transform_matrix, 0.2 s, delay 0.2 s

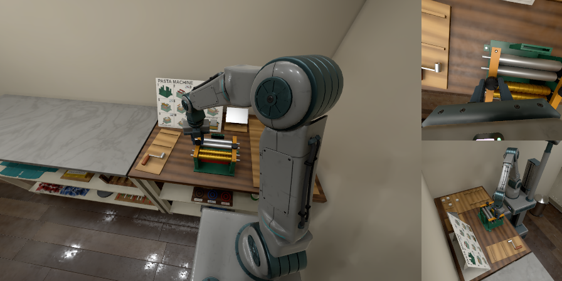R 427 284 144, 1 0 -100, 23 -97 0, 28. Base. Camera 1 162 657, 65 9 -75, 14 -99 0
matrix: 0.973 0.229 0.005 0.427 0.229 -0.973 0.000 0.284 0.005 0.001 -1.000 0.144; gripper: 0.028
base: 0.000 0.000 0.000

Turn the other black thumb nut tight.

matrix: 0.784 -0.621 0.003 0.426 -0.621 -0.784 -0.004 0.284 0.005 0.002 -1.000 0.145; gripper: 0.000
